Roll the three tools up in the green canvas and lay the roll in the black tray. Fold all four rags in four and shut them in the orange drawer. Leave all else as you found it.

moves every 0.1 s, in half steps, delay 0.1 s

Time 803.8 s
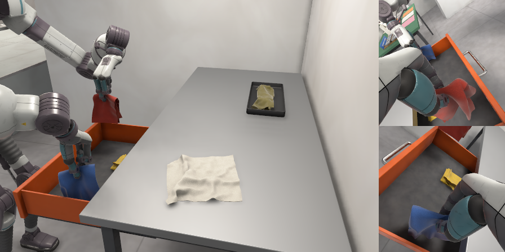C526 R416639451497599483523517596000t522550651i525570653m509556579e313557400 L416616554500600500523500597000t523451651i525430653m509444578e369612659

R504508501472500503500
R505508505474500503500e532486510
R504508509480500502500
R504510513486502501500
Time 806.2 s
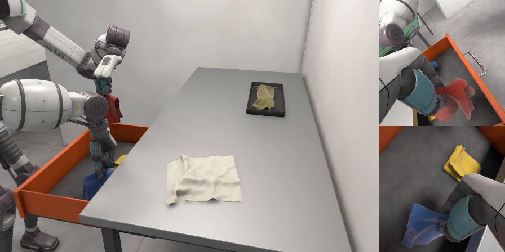C526 R427657473499584445527553581000t522550651i525570653m509556579e339563416 L416616554500600500523500597000t523451651i525430653m509444578e369612659

hold
hold
R506506509
R511514518498500502500
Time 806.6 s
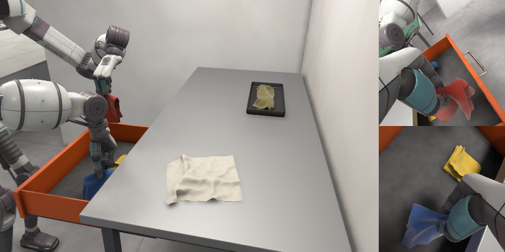C526 R427657473499584446527553581000t522550651i525570653m509556579e338563416 L416616554500600500523500597000t523451651i525430653m509444578e369612659

R513518526
R513518526
R512516522
R512514522500500500500
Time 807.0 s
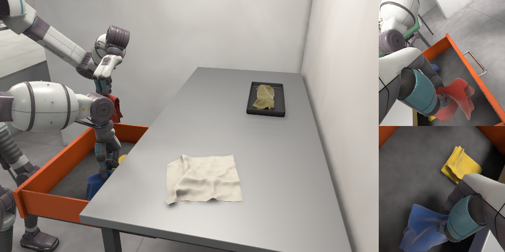C526 R430660477498583445527554580000t522550651i525570653m509556579e342565420 L416616554500600500523500597000t523451651i525430653m509444578e369612659

R512514520498500502500
R510516519
R510516519
R509514517e515502516
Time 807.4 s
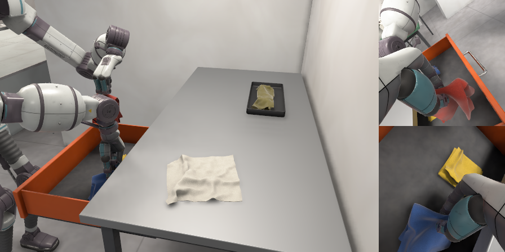C526 R432663482497583444526554580000t522550651i525570653m509556579e346568424 L416616554500600500523500597000t523451651i525430653m509444578e369612659

R507514517
R507514517500500502500
R507516515
R509514515
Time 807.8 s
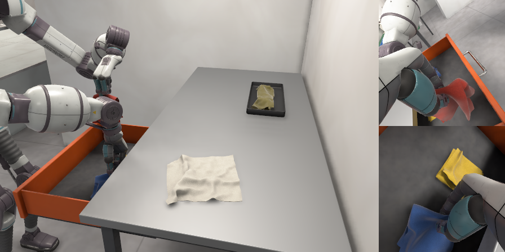C526 R433666485496583444526555580000t522550651i525570653m509556579e349569428 L416616554500600500523500597000t523451651i525430653m509444578e369612659

R506512513
R504514511
hold
hold
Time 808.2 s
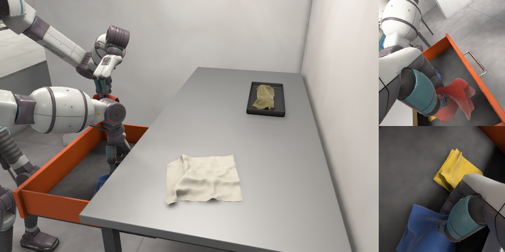C526 R435669488496583444525555580000t522550651i525570653m509556579e351571430 L416616554500600500523500597000t523451651i525430653m509444578e369612659

hold
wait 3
R500500500500500502500
Rt502514495i502486495
R499500494t501510497i501489497
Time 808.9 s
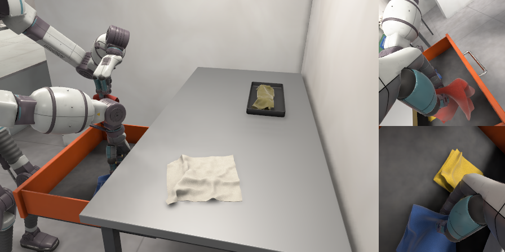C526 R435669488496583445525555580000t522550651i525570653m509556579e351571431 L416616554500600500523500597000t523451651i525430653m509444578e369612659

R498498490t501509497i501490497
R496498491t501503499i501496498m500500502
R497496494t501495501i500502500m500499509
R499496496t500488501i499509501
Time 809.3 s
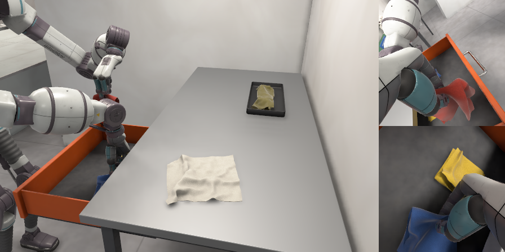C526 R434669486495583445525555580000t521549652i525570654m509556579e351571430 L416616554500600500523500597000t523451651i525430653m509444578e369612659

R499496496t500490502i499507502
R500496498t500491501i499507501m500500503
R500494500t500497500m500500503
R503492506t500495500i499505500
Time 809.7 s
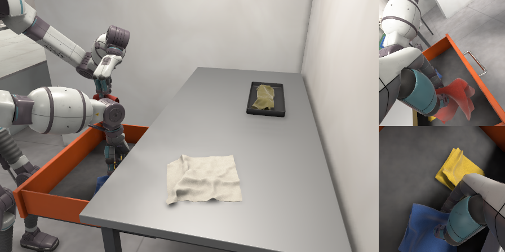C526 R434668486495583445525555580008t521538653i524578655m509555588e350570429 L416616554500600500523500597000t523451651i525430653m509444578e369612659

R504492511t500499500i500501500m500500503
R506490519t500496500i499503500
R508488523t500498500m500500502
R509486527t500495500i499505500
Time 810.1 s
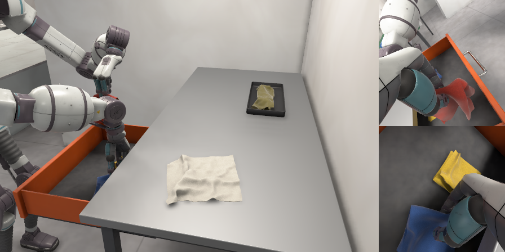C526 R435666488495583445525555580013t521535653i523581655m509555591e351570430 L416616554500600500523500597000t523451651i525430653m509444578e369612659

R509486525t500498500i500502500
R505484517t500496500i499504500
R502480510502500500500t500498500i500501500
R498476502506500499500t500495500i499504500e496486487
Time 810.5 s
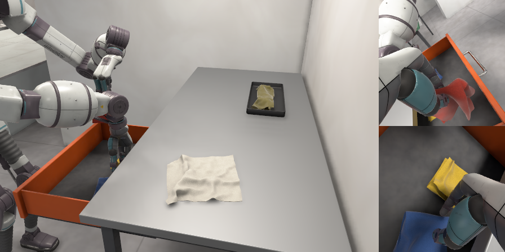C526 R436663493495583445525555580019t521531653i522585655m509555592e354570433 L416616554500600500523500597000t523451651i525430653m509444578e369612659

R493470495510500498500t500498500i500501500e487484476
R486466490510498500500t500496500i499504500
R480462489512498500500t500499500i500501499
R477458488512500500500t501497500i500503499
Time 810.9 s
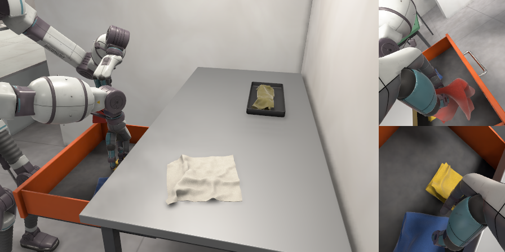C526 R435658492497586449525550583024t521527653i522588655m509555592e351567428 L416616554500600500523500597000t523451651i525430653m509444578e369612659

R477454484510500500500t501499500i500501500
R476454482510500500500t500497500i499503500
R478454480510500500500t500497500
R480456479513500502500i500502500
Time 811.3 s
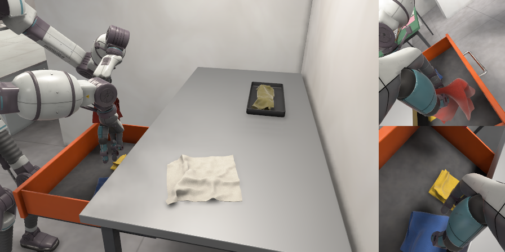C526 R430648490497590456525543587027t522525653i522591655m509555592e344564421 L416616554500600500523500597000t523451651i525430653m509444578e369612659

R484458477513498502500e470478469
R487462474512500500500
R489462472514500499500
R486464470516500501500
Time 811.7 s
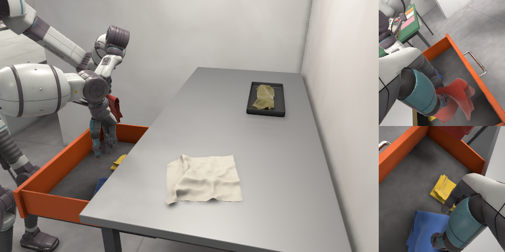C526 R427640485498593464524536590030t521523653i522593654m509555592e337560414 L416616554500600500523500597000t523451651i525430653m509444578e369612659

R485464464516500501500
R485464462514500499500
R487464460514500499500
R486464456516500499500
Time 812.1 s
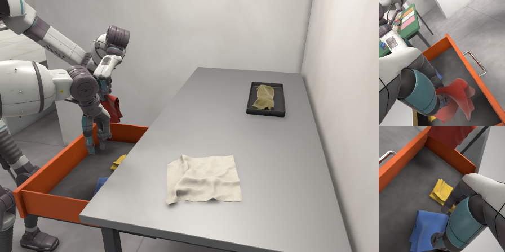C526 R424632479498597474524525594031t521523653i522593654m509555592e329558408 L416616554500600500523500597000t523451651i525430653m509444578e369612659

R485466452516500499500
R483468450516500499500e455486476
R483468450516500501500e460484479
R484466446514500501500
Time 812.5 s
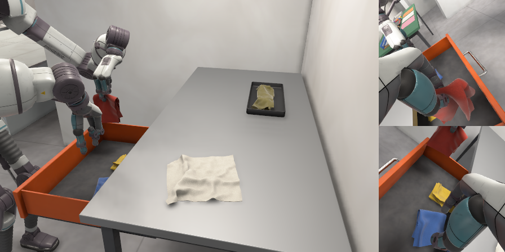C526 R420625470500599485524514596031t521523653i522593654m509555592e319556402 L416616554500600500523500597000t523451651i525430653m509444578e369612659

R486468444514500501500
R485470442516498499500
R487474450514500499500
R493486471
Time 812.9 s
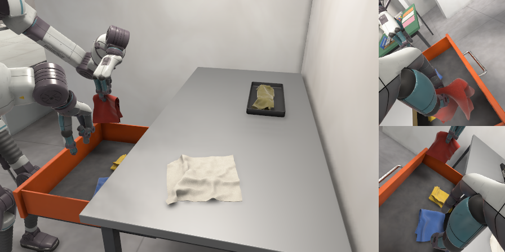C526 R417618459500600497523503597031t521523653i522593654m509555592e310554398 L416616554500600500523500597000t523451651i525430653m509444578e369612659

hold
R500502502
hold
hold
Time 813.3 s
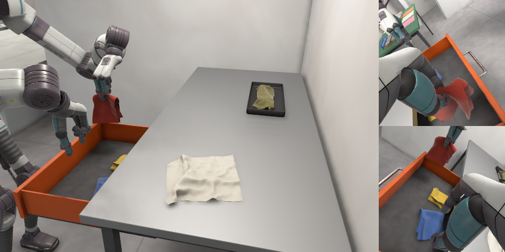C526 R416616456500600500524500597031t521523653i522593654m509555592e308553397 L416616554500600500523500597000t523451651i525430653m509444578e369612659

hold
hold
hold
hold
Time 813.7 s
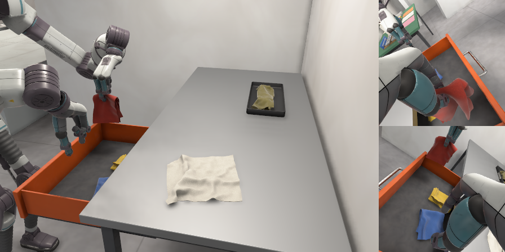C526 R416616455500600500524500597031t521523653i522593654m509555592e308553397 L416616554500600500523500597000t524451651i525430653m509444578e369612659

hold
hold
hold
hold
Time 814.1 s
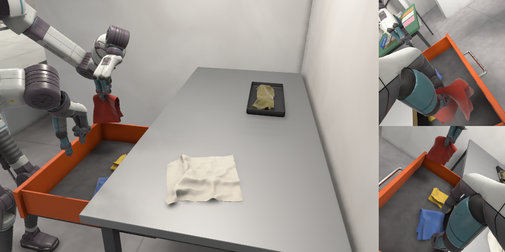C526 R416616456499600500524500597031t521523653i522593654m509555592e308553398 L416616554500600500523500597000t524451651i525430653m509444578e369612659

hold
hold
hold
hold
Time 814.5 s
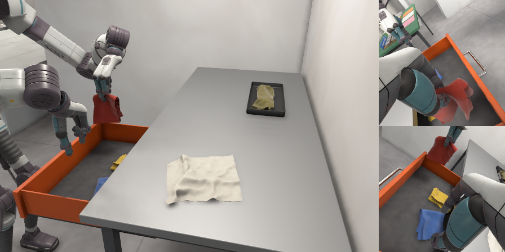C526 R416616456500600500524500597031t521523653i522593654m509555592e308553398 L416616554500600500523500597000t524451651i525430653m509444578e369612659

hold
hold
hold
hold
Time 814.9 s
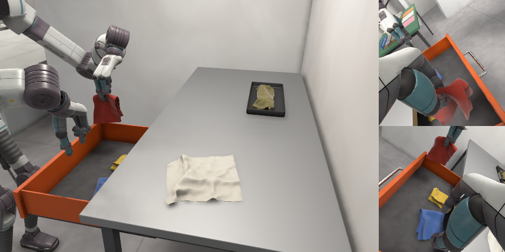C526 R416616456500600500524500597031t521523653i522593654m509555592e308553398 L416616554500600500523500597000t524451651i525430653m509444578e369612659

hold
hold
hold
hold
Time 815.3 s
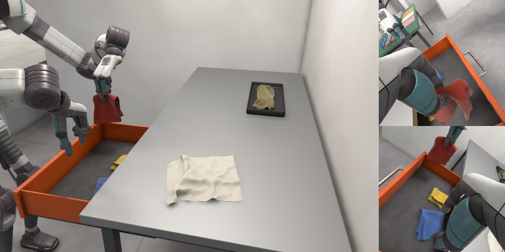C526 R416616456499600500524500597031t521523653i522593654m509555592e308553398 L416616554500600500523500597000t524451651i525430653m509444578e369612659

hold
hold
hold
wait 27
R503496493500502500500 L500518498506500499500
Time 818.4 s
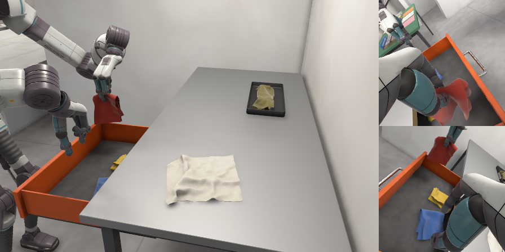C526 R416616456499600500524500597031t521523653i522593654m509555592e308553398 L416616554500600500523500597000t524451651i525430653m509444578e369612659

R508494486500506500500 L499536496510500498500
R509492484500508500500 L499546494514500499500
R509494484500508500500 L499544494514500499500
R507492484500508500500 L501540492514502497500
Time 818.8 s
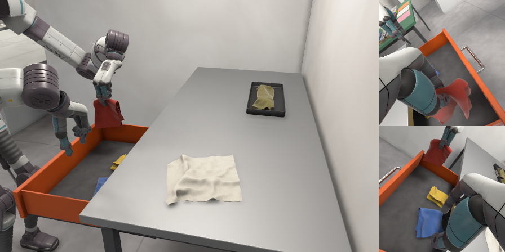C526 R417615454499600500527500596031t521523653i522593654m509555592e308553397 L416622553500600506523494597000t524451651i525430653m509444578e369612658

R508492486500508500500 L499538492514502497500
R508492486500508500500 L499536492514500497500
R509494484500508498500 L498534490514500499500
R509494484500508498500 L498532488514500499500
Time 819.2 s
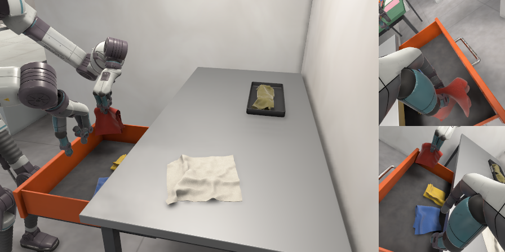C526 R419614451499600500532500595031t521523653i522593654m509555592e307552397 L416630552501599516523484596000t524451651i525430653m509444578e370613655

R509492484500508500500 L498530488514500497500
R510492486500508500500 L496530489514500497500
R508492486500508500500e497488496 L496528489514500497500
R508492486500508500500 L496524487514502497500
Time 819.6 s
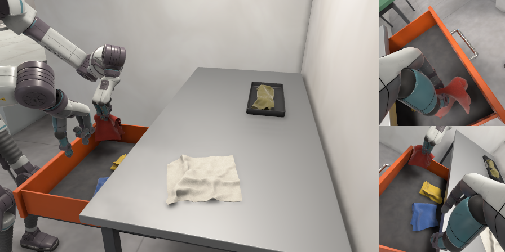C526 R421612447500600500538500593031t521523653i522593654m509555592e306552397 L415637551502596526523474594000t524451651i525430653m509444578e372613651

R507492484500508500500 L497522486512502498500
R508494486500508500500 L497522482512500498500
R510494486500508500500 L494520481512500498500
R510494486500510500500 L492518477512500498500
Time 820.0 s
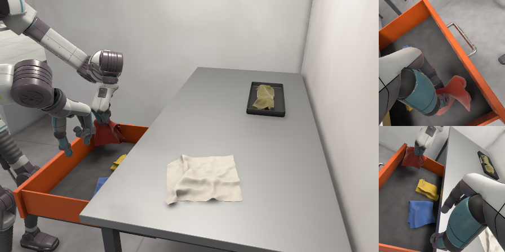C526 R422611444499600500543500590031t521523653i522593654m509555592e306550396 L415642548504594535523465591000t524451651i525430653m509444578e375613646

R509494484500510500500 L493516475512500498500
R507492484500508498500 L491516473510500498500
R508492486500506498500 L491514471509502496500
R504496491500504500500 L491514473508502497500
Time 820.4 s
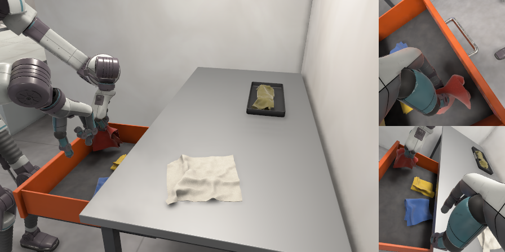C526 R424609441500600500549500587031t521523653i522593654m509555592e306549396 L413645543505590543523457587000t524451651i525430653m509444578e377614639

L493514473506500499500
L493514473504500499500
L493514473504500497500
L491514473504500497500
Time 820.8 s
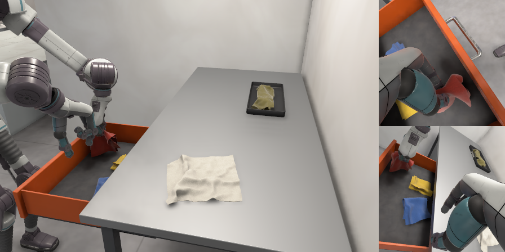C526 R425609440500600500551500586031t521523653i522593654m509555592e306549396 L412648538506588547523453585000t524451651i525430653m509444578e378615633

L493514475504500499500
L493518473504502499500
L493520473504502497500
L491522473
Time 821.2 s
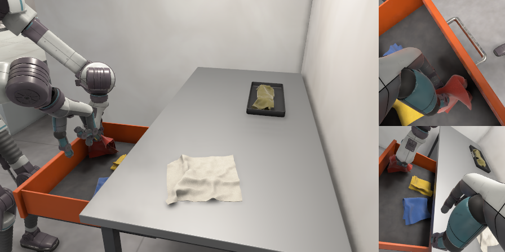C526 R425609440500600500550500586031t521523653i522593654m509555592e306549396 L410651533507586550522450584000t524451651i525430653m509444578e378615627

L491520471502500498500
L491520473502500498500
L493520475504500497500
L493520475501500496500
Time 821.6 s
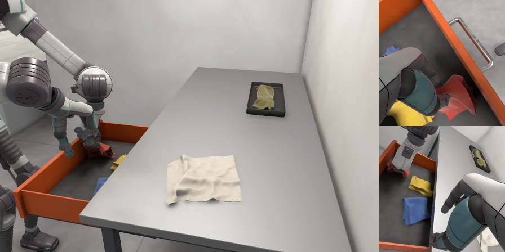C526 R425609440500600500550500586031t521523653i522593654m509555592e306549396 L409655527509585552522448583000t524451651i525430653m509444578e378617622

L493518475
L494518477499500496500
L494516477
L492516477502500498500
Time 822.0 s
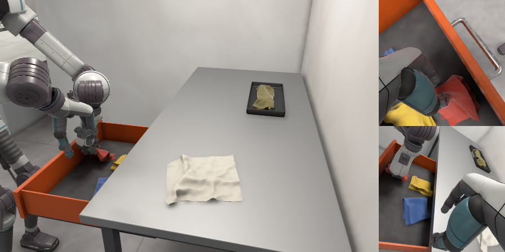C526 R425609440500600500550500586031t521523653i522593654m509555592e306549396 L407659522510585552520447582000t524451651i525430653m509444578e377618618

L494516479502500498500
L494516479499500496500
L494514479
L494514481
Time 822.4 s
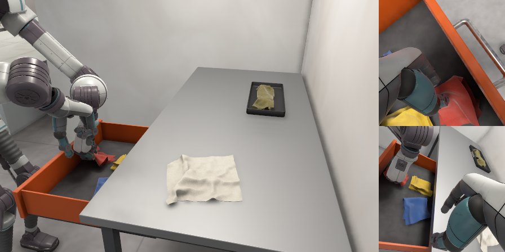C526 R425609440500600500550500586031t521523653i522593654m509555592e306549396 L406663517512584553519446582000t524451651i525430653m509444578e377618614

L497514482
L495516483
L495514483e506494489
L495514483e513488492
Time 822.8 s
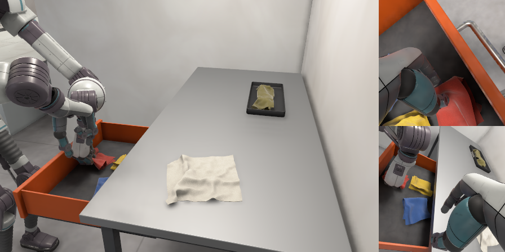C526 R425609440500600500550500586031t521523653i522593654m509555592e306549396 L405666513512584553519446582000t524451651i525430653m509444578e376619611

L497512484e515486493
L496514487
L497512486
hold
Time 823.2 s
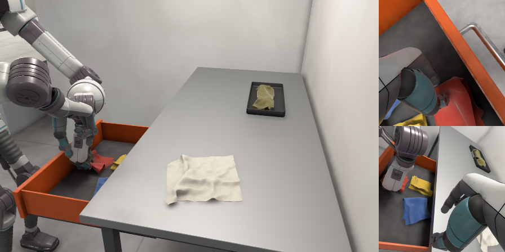C526 R425609440500600500550500586031t521523653i522593654m509555592e306549396 L404669510513584553519446582000t524451651i525430653m509444578e378617609

hold
hold
hold
L501500506t500485494i503516494
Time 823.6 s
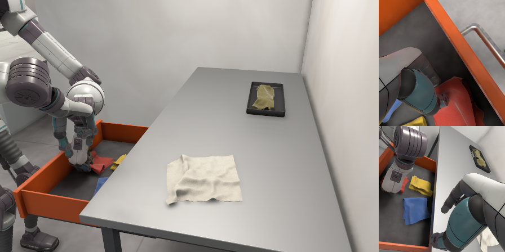C526 R425609440500600500550500586031t521523653i522593654m509555592e306549396 L404670509512584553519446582000t524451651i525430653m509444578e378617608

L504500509t499487495i502514495
L504498509t499492497i501509497m500500502
L501496508t498501500i500501500m500501505
Lt498511502i499491502m500502511
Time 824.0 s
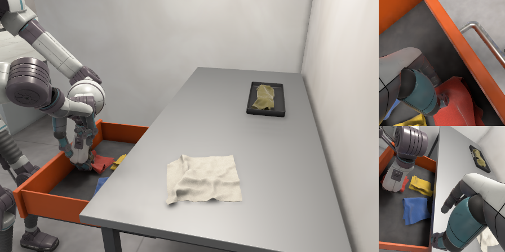C526 R425609440500600500550500586031t521523653i522593654m509555592e306549396 L405669511512584553519446582000t524451651i525430653m509444579e378617609

L500496502t498509502i499494502m500501507
Lt498511501i498492501
L500494500t499503501i499499500m500500503
L499494496t500504500i500497499m500500503
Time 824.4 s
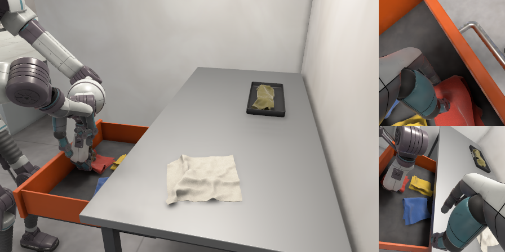C526 R425609440500600500550500586031t521523653i522593654m509555592e306549396 L405668511512584553519446582008t521462653i523422655m509446588e378617610

L498492490t501500500i500499500m500500503
L495490483t500503500i499496500m500500503
L494490477t500501500i500498500
L493488475t500505500i500496500
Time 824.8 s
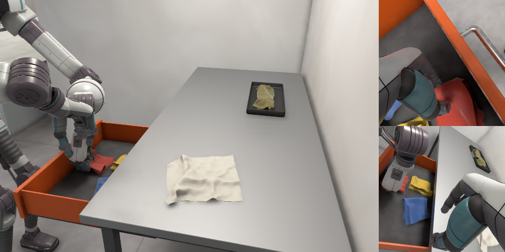C526 R425609440500600500550500586031t521523653i522593654m509555592e306549396 L404667509512584553519446582011t521464653i523419655m509446592e378617608

L493486475t500501500i500499500
L496482478t500504500i499496500
L497480486t500506500i499494500
L501478496496500501500i499494500
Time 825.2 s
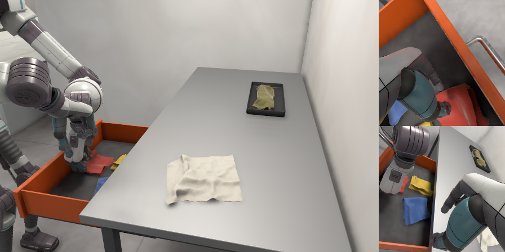C526 R425609440500600500550500586031t521523653i522593654m509555592e306549396 L403664504512584553519446582016t521468653i523416655m509446593e379616603

L505474503490500502500
L510470510486500503500
L513466516485500505500
L516460519485500505500
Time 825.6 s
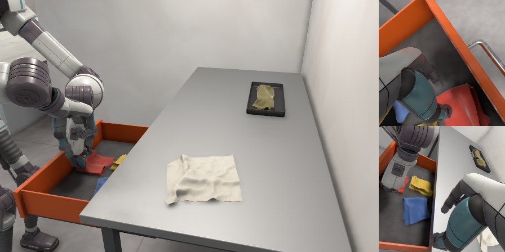C526 R425609440500600500550500586031t521523653i522593654m509555592e306549396 L404658504511588547520452586023t521472653i522411655m509446593e379616606

L518456523487500504500
L522452529487500504500
L524450532487500504500
L527446536486500503500
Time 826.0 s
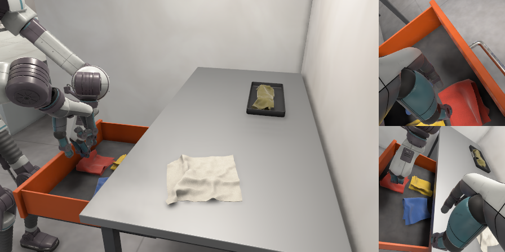C526 R425609440500600500550500586031t521523653i522593654m509555592e306549396 L408649509509593537521462590023t521472653i522411655m509446593e380615614

L530442539486500503500
L533438545487500504500
L533442547489500504500
L522464531
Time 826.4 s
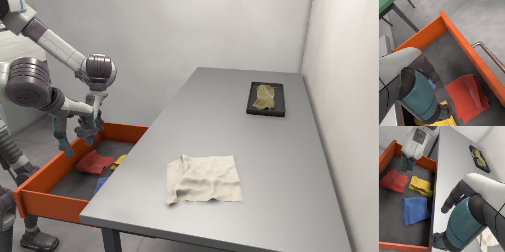C526 R425609440500600500550500586031t521523653i522593654m509555592e306549396 L414637517507596527522472593023t521472653i522411655m509446593e382613623

L508486513498500502500
hold
hold
hold
